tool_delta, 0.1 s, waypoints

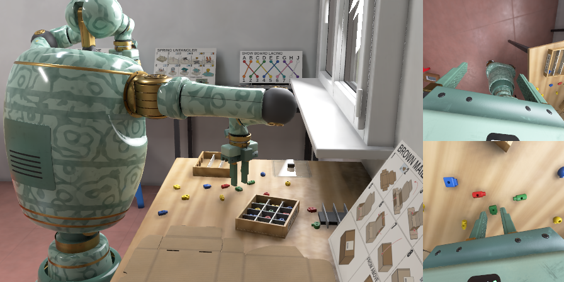R 81 540 1358, 0 100 0, 81 0 58, 30. L -330 291 1756, 0 100 0, 85 0 -53, 110. Base. Camera 574, 0 29 96, 100 1 0

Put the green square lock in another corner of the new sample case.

R500500518500500501500 L500500500 B500500500
